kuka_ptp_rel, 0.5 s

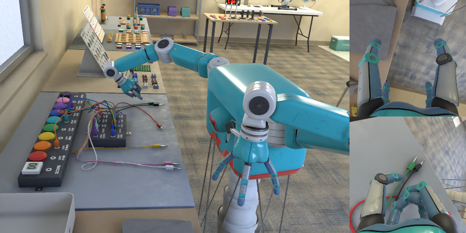R joints 80 76 -104 60 106 -108 -104, 349 -610 831, -70 -8 -71, -12 99 1, 25, tips 0 -23 122, -12 0 96, 0 15 123, 18 0 75. L joints 94 129 -68 131 -58 100 -94, 234 458 1025, 0 0 -100, -50 -86 0, 126, tips 0 73 123, 73 0 123, 0 -73 123, -73 0 123. Torso joints 340. Base. Camera 577 1105 1506, -22 -89 -41, -98 21 6

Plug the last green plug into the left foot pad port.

R: PTP_REL {A1 -1.84, A2 8.42, A3 -2.49, A4 14.68, A5 -0.65, A6 6.52, A7 5.03}
R: GRIP(25.0)
L: PTP_REL {A1 -0.11, A2 -0.04, A3 -0.20, A4 0.12, A5 -0.16, A6 -0.24, A7 0.03}
SET_torso({t1 1.3})
